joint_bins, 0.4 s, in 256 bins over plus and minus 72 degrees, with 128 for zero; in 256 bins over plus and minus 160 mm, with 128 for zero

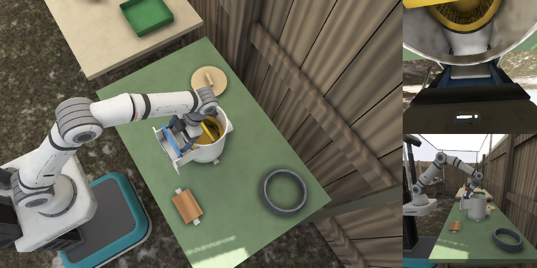R joints 7 37 81 -3 92 -7, 560 -68 220, -50 1 -86, 1 -100 -2, 95. Torso joints 451. Camera 448 -445 1237, 18 32 -93, 87 -49 0

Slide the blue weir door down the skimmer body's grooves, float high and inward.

128 131 131 128 123 128 190 128
